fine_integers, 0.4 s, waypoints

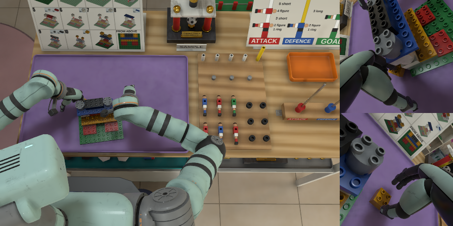R 468 -89 857, 0 1 -100, 100 -3 0, 44, tips 13 11 104, 20 67 105, 5 68 105. L 449 118 850, -15 27 -95, -48 82 31, 48, tips 13 3 105, 13 -80 106, 5 -36 62. Base. Camera 19 -237 1949, 35 0 -94, 1 -100 0
46777,-8943,85668,-22486,-21903,-140,4376,1250,1129,10413,1985,6741,10510,521,6789,10535,44900,11838,85008,7894,-29231,-4586,4830,1292,258,10465,1281,-8026,10639,508,-3638,6221,0,0,0

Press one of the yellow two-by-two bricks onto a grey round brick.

46737,-8984,85699,-22488,-21904,-141,4417,1258,1109,10413,1983,6797,10511,518,6798,10534,46087,13780,84936,7896,-29234,-4580,4896,1287,343,10466,1254,-8540,10418,509,-3640,6233,12,-14,-2
